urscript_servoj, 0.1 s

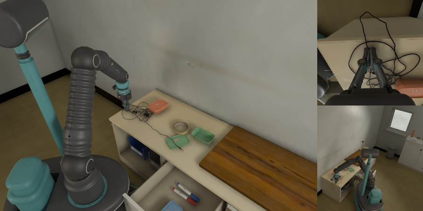R joints -74 29 106 0 45 120, 205 516 415, 0 0 -100, 71 71 0, 0. Torso joints 89. Camera 399 -596 1282, 0 79 -61, 100 -4 -4
servoj([-1.2978, 0.5095, 1.8531, -0.0054, 0.7783, 2.0895])
rq_move(255)
set_torso([0.089])

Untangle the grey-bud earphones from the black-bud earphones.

sync()
